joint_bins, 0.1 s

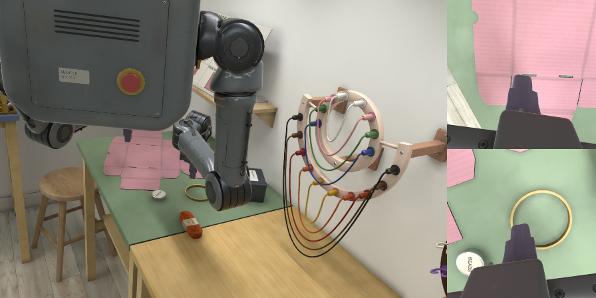R joints -5 7 -22 107 52 -89 -25, 411 -211 76, 20 -2 -98, -8 -100 0, 0. L joints 25 -8 -26 73 14 -88 8, 575 33 118, 20 -2 -98, -8 -100 1, 0. Torso joints 507. Base. Camera -748 -139 722, 90 -13 -42, -8 -99 13

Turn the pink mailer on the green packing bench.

136 120 128 116 125 137 130 1 131 128 133 118 125 140 125 0 128 128 128 128
